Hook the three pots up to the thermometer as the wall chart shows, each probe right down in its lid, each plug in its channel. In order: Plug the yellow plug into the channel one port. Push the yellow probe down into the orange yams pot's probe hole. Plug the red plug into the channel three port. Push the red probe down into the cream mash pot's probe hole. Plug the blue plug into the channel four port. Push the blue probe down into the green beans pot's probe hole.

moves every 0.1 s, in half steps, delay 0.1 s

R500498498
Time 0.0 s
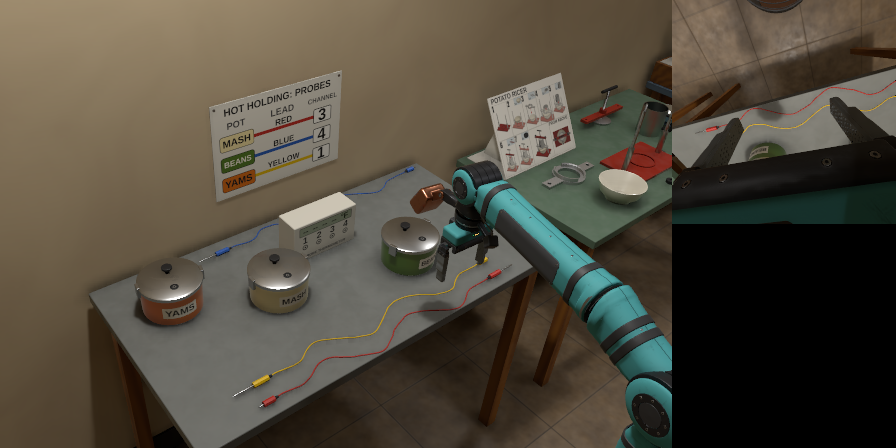C536 R578743539500600500418500443110

B503498500
B510493500
B520485500
B530478500
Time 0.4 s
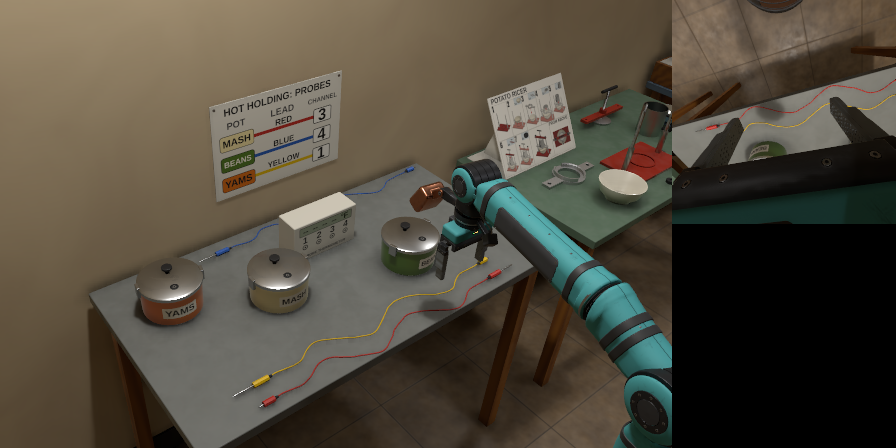C536 R578742544500600500418500443110

B539472500
B546467500
B551463500
B553461500
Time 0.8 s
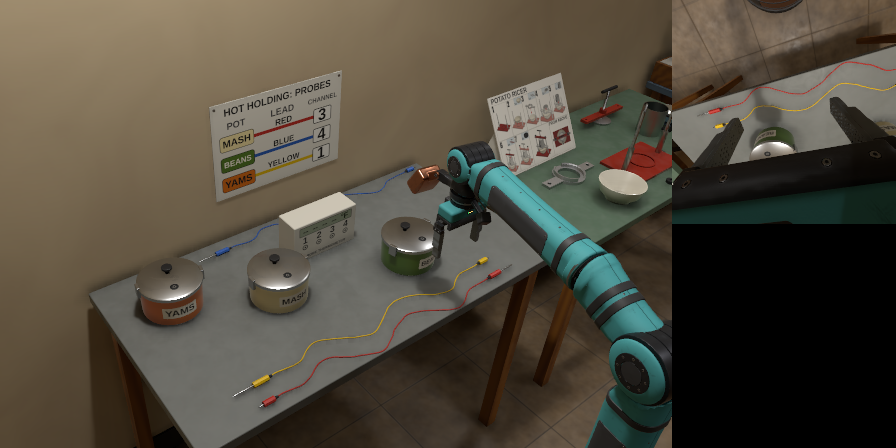C536 R578743563500600500418500443110

B554460500
B553461500
B550464500
B544468500
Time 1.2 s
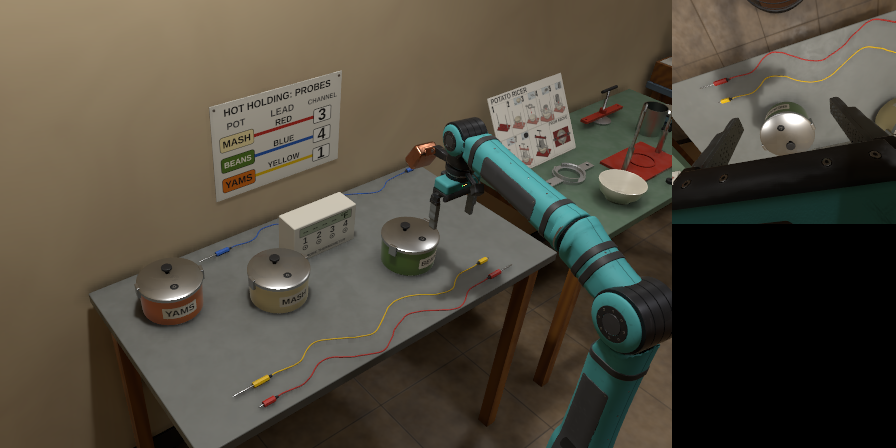C536 R579743591500600500418500443110

B537473500
B529479500
B519486500
B509493500
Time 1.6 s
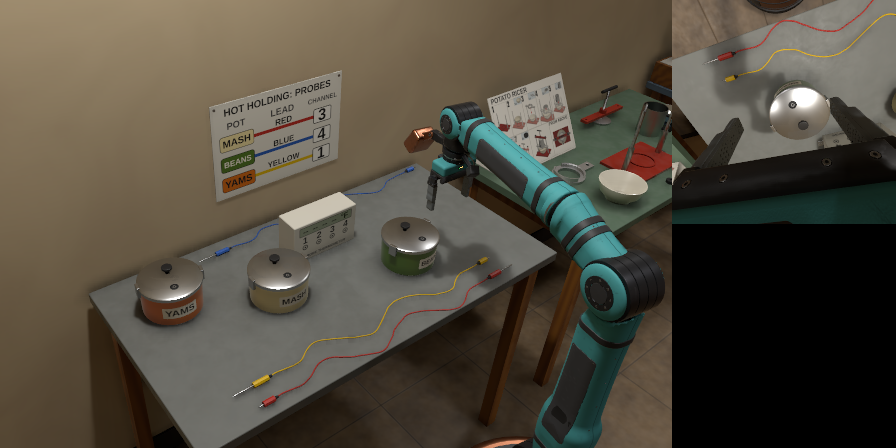C536 R579743610500600500418500443110

hold
hold
hold
hold
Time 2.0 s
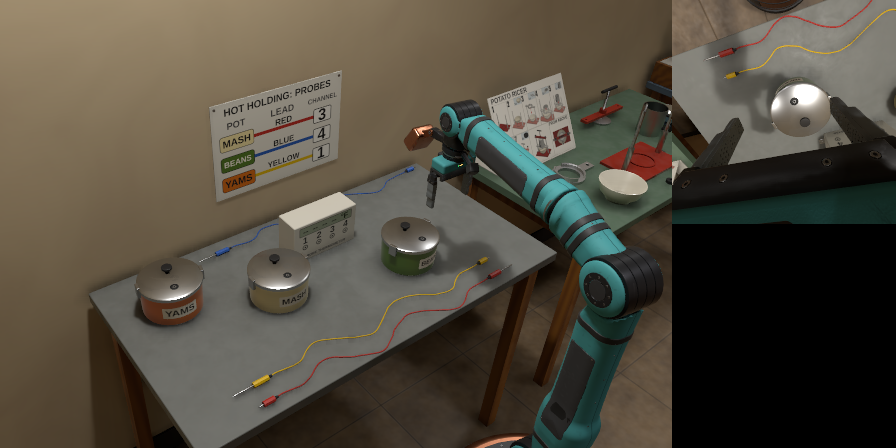C536 R579742610500600500418500443110

hold
hold
R502504499500504500492
R506510499502508500484
R510524502504518499500
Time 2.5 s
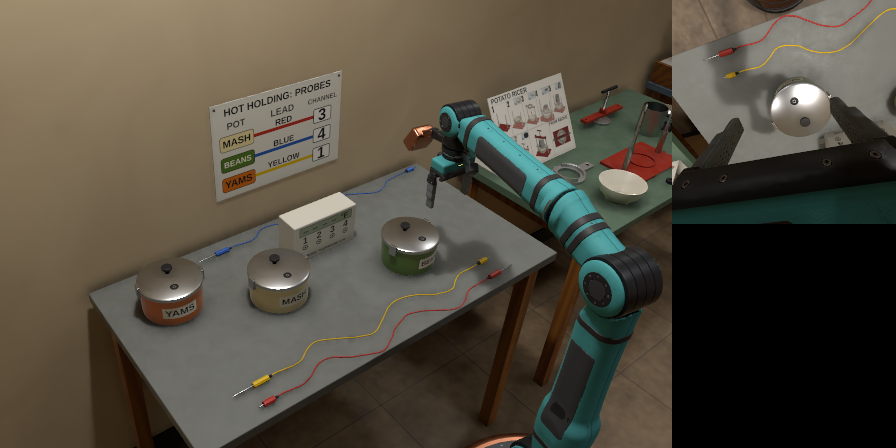C536 R579743610500600500418500443107

R516536504506528499491
R521552507508538500500
R527564508509548498491
R530572511511554498500
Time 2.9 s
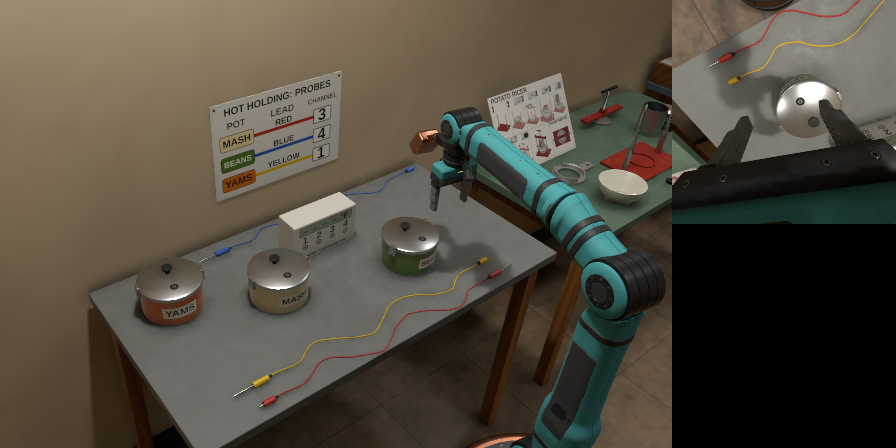C536 R581748611501600503411502455085

R530576511511556498492
R533578510513558499500
R533580510513558499491
R533580510513558497500
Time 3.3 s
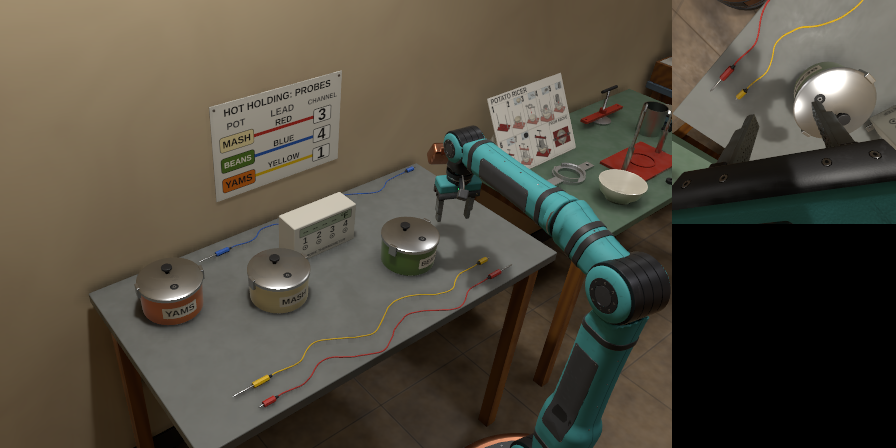C536 R586761613503600507401504485068

R533578510511558496491
R537572511511558496500
R544564514511558498492
R552552516513558499500
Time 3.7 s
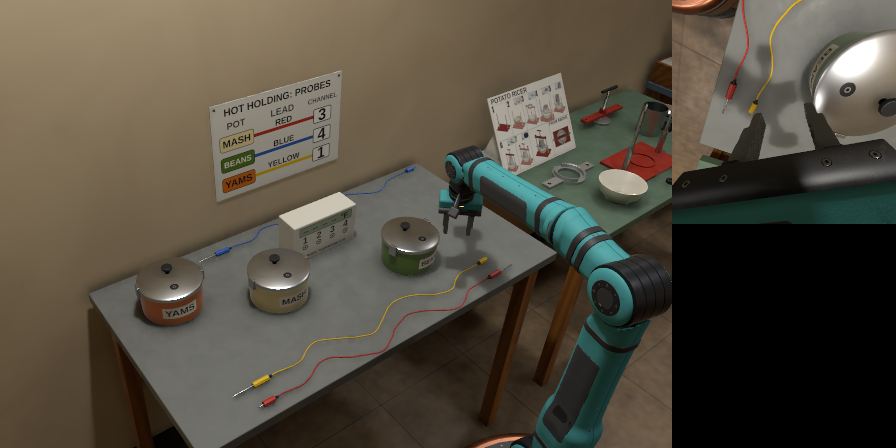C536 R592774615508599512402505519050

R559542518513558499491
R565534519513558497500
R569534522511558496500
R565538521511554496500
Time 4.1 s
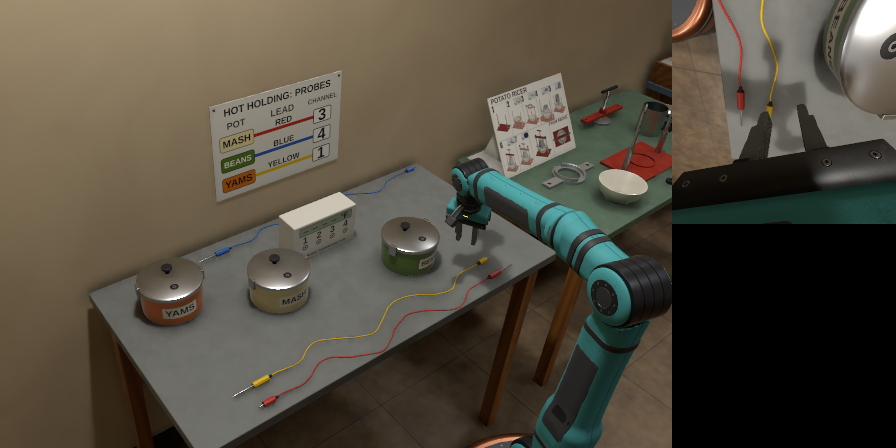C536 R601782618513598515414503551033

R559546518509548498500
R546544513509538498500
R537540511506528499500
R523530507504518499500
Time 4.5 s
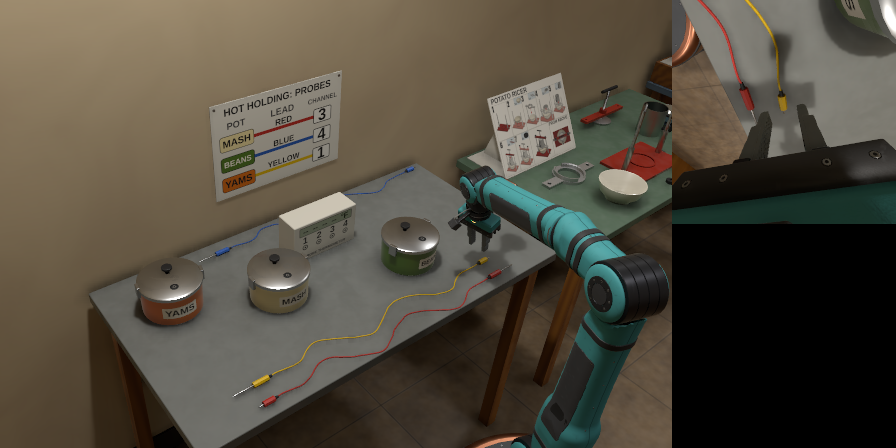C536 R611789622518597516432501573033

R514520503
R506510501
R502504499
hold
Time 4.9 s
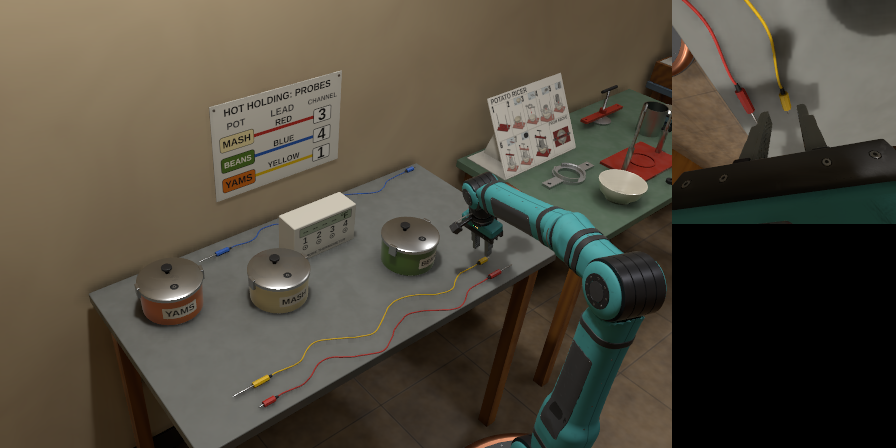C536 R614794623520597516438500578033

hold
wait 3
R501496496
hold
hold
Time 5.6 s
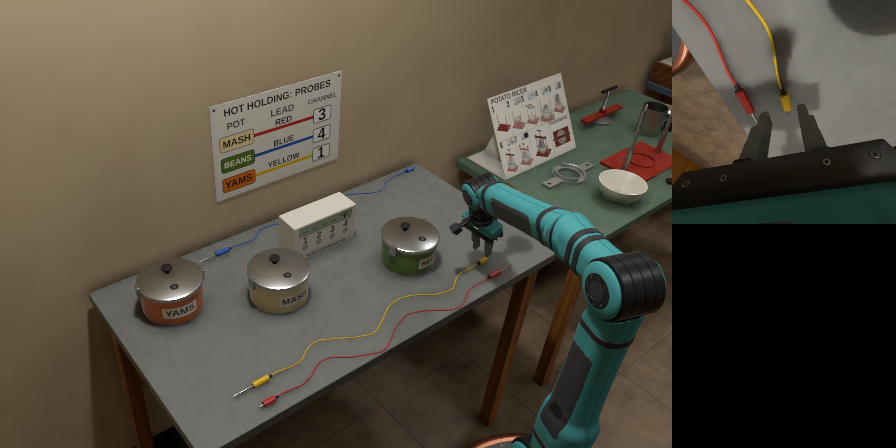C536 R614794623520597516438500578033

R502508500500502500495
R505522503500502500491
R509540506
R512550509
